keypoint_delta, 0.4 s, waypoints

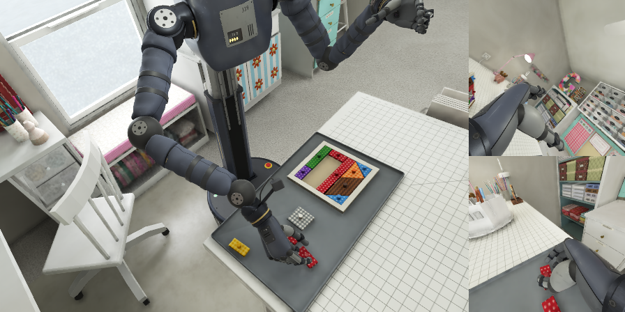R 80 744 327, 70 71 1, 2 0 -100, 16, tips 15 25 124, 15 70 125, 6 43 74, -10 40 66, -21 39 59. L 340 361 727, -66 -5 -75, -73 29 62, 96, tips 15 12 123, 21 -106 124, 4 -106 125, -13 -107 122, -28 -104 102. Camera 794, -10 74 67, 99 14 0

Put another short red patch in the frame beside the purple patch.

R500507500499501496499501505t500499500i500499500m500500500r500501500l500500500 L500500500
